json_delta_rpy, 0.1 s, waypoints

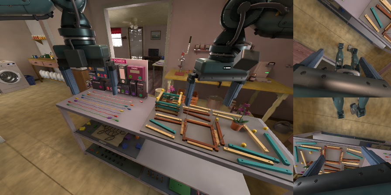R 375 -181 374, 0 0 -100, 0 100 0, 110. L 384 161 405, 0 0 -100, 0 -100 0, 110. Base. Head 1 30. Camera 119 1 533, 87 1 -50, 1 -100 0

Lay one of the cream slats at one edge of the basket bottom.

{"right": {"position": {"x": 0.6, "y": -0.1, "z": -0.5}}, "left": {"position": {"x": 0.6, "y": 0.0, "z": -0.5}, "rotation": {"roll": 0.1, "pitch": 0.1, "yaw": 0.0}}, "base": {"forward": 72.0, "left": -58.2, "turn_left": 9.5}}
